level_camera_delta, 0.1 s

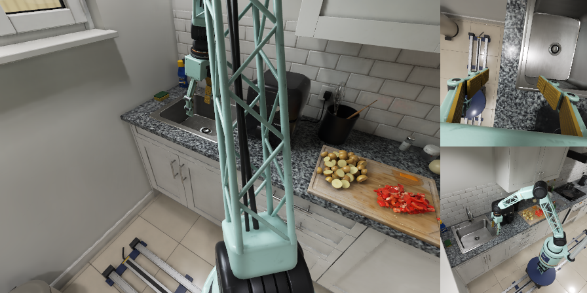R -100 482 861, -12 99 7, 53 0 85, 130. Base. Camera 1605, 0 65 76, 100 0 0

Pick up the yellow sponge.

R500500500 B560501500
